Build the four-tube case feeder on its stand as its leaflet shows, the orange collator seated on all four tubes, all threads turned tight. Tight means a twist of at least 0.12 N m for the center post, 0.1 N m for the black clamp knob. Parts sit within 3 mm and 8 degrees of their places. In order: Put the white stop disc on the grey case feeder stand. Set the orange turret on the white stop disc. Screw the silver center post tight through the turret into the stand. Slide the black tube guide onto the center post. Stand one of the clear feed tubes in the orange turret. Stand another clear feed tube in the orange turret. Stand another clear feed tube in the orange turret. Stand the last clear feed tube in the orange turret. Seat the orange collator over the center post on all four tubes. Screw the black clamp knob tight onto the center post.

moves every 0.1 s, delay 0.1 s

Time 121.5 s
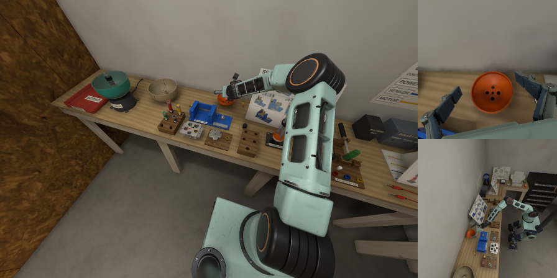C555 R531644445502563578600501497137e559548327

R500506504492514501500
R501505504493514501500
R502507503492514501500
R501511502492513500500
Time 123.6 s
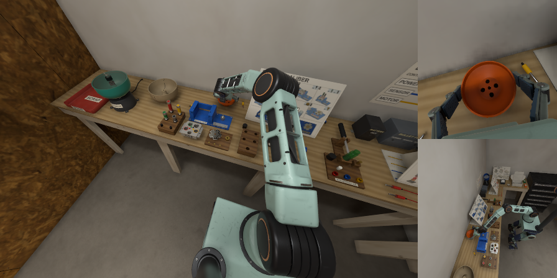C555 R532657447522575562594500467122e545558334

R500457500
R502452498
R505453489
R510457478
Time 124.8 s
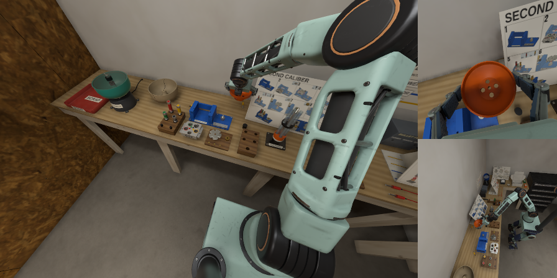C555 R548618411524575562593500464122e556514298

R520483455
R520483456499502500500
R519484457
R518485460
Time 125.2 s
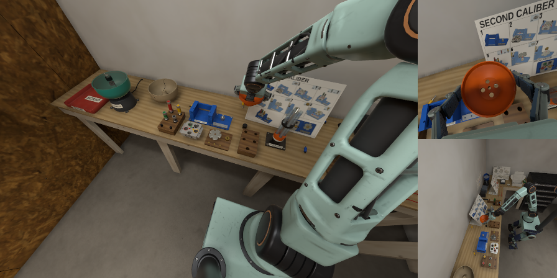C555 R556610392525575562593500462122e552503279

R515488469499501500500
R510492479
R505497490499501500500
hold
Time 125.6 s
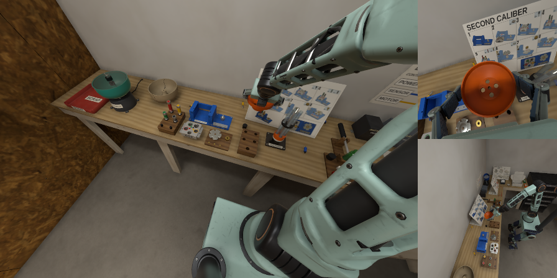C555 R562606379526575561592500461122e548499268

hold
hold
hold
Re505500500
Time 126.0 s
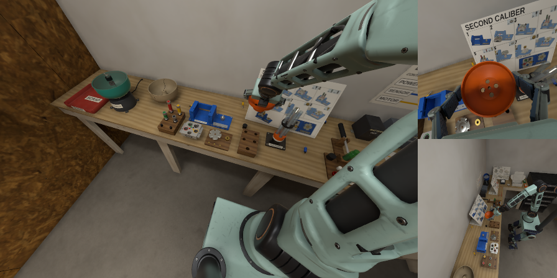C555 R562606379526575560592499461122e548499268

Re510501500
Re511501500
Re511502500
Re513502500
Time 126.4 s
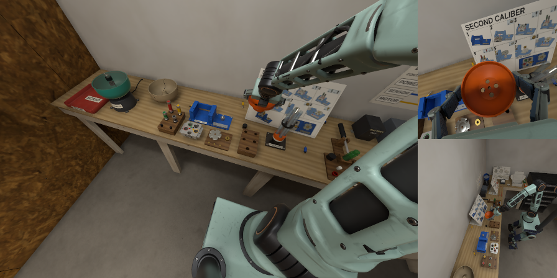C555 R562606379526575560592499461122e552500268

Re515503500
Re517503500
Re519504500
Re522505501
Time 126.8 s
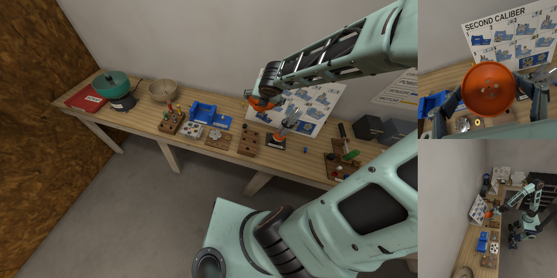C555 R562606379526575560592499461122e560501268

R500499500e523506501
R501491500e513502494
R504481499501500500500e499497486
R515478493
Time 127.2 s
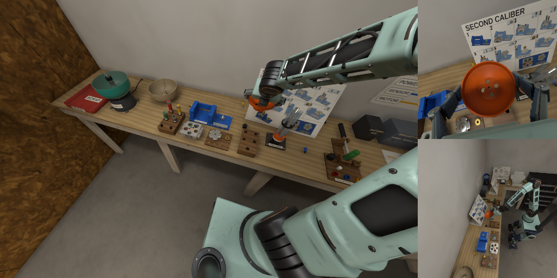C555 R562603379526575560592499461122e565502265

R529480488
R538482485e508499470
R542484484
R544485483
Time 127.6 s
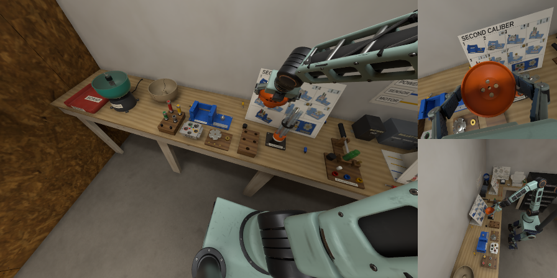C555 R575595374526575561592499461122e568501253

R544486483501501500500
R541487484
R536490486
R525499490
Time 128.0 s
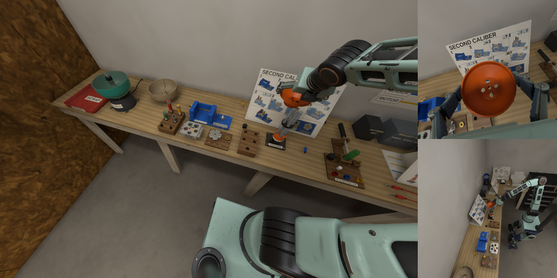C555 R593589366526575561592500461122e582508240

R511507495
R503510499
R500509500
R500508500
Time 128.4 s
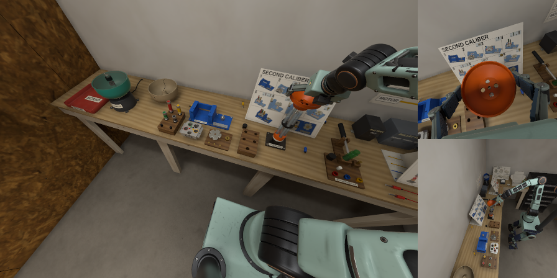C555 R598592364526575561592500461122e582508240

R500507500
R500505500
hold
hold
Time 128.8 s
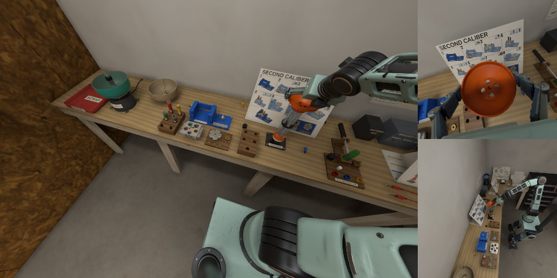C555 R598594364526575561592500461122e582507241

R500504500
R500507500
R500509500
R500509500
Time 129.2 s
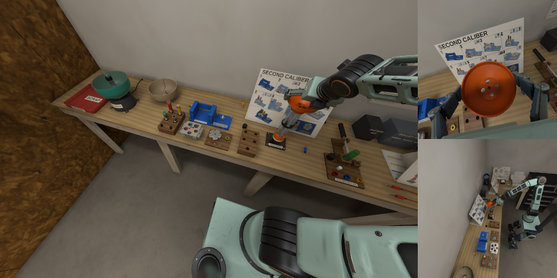C555 R598596364526575561592500461122e581507242

R500509500
R500507500
R499504500
hold
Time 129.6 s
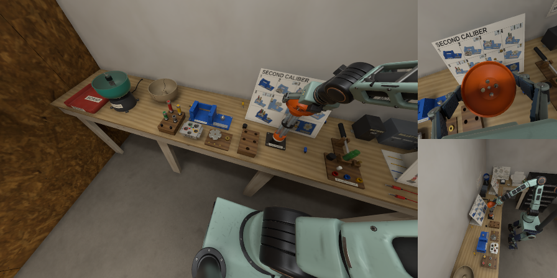C555 R598600364526575561592500461122e579506244

hold
hold
R501501500
R501502500
hold
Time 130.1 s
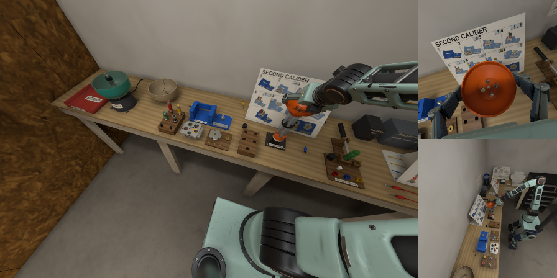C555 R598600364526575561592500461122e579506245

hold
R500502500500500500516
hold
hold
hold
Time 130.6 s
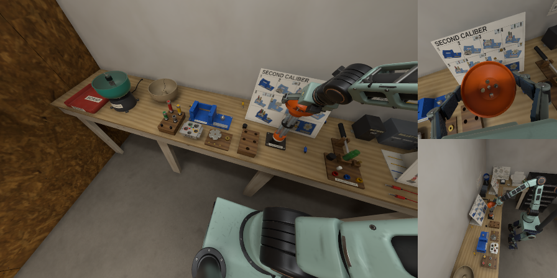C555 R598600364526575561592500461128e580506245

hold
hold
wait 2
R500485500
R500469500
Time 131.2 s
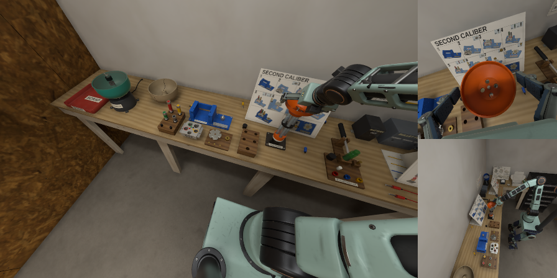C555 R598600364526575561592500461138e580506243

R497459502498500499500
R490458507495500499460
R476473515489499498460
R464490521484498496460e479488548
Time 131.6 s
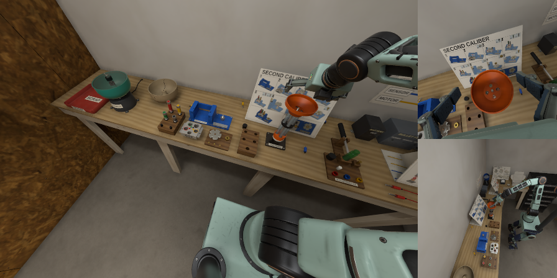C555 R595583366527578557592497461132e583508244

R461500523484498497460e472488553
R463499520486498498460e480495548
R467500518487499500460
R464506520487499502463
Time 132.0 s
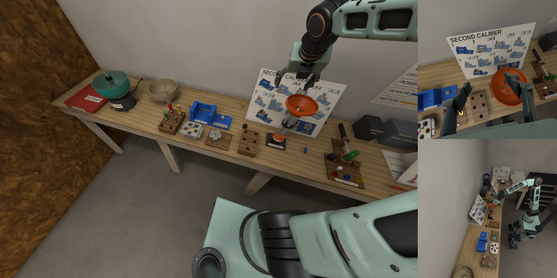C555 R579582375529588538593485466077e575506266

R462512522486499503500
R465526519488499504500
R472541515491499505500
R478550511493499505500
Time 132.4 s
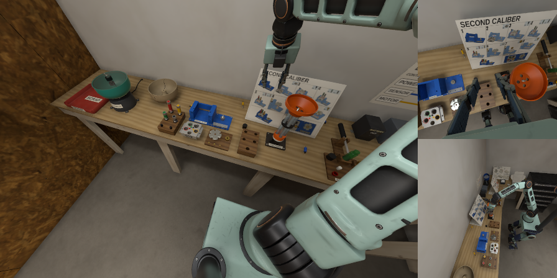C555 R564590383523595520594484469048e577516289

R482552509494499506500e511527532
R486554507494499507500e514529528
R492554505495499507500e513529524
R495554502495499508500
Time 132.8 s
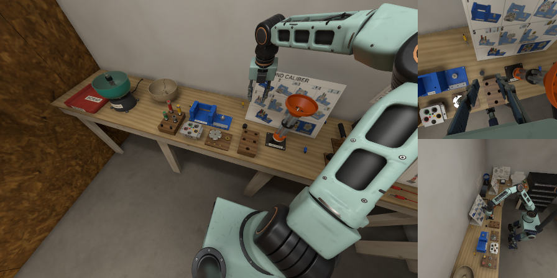C555 R557613387514598510595489472048e582528302

R497556500494498508500
R499555500495498507500
R499553499495499507500
R500541499497500505500
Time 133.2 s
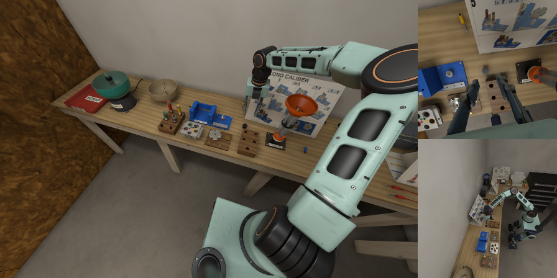C555 R556638388503600502597497475048e587542311

R500529499e507518507
R499515499
R500506500
hold
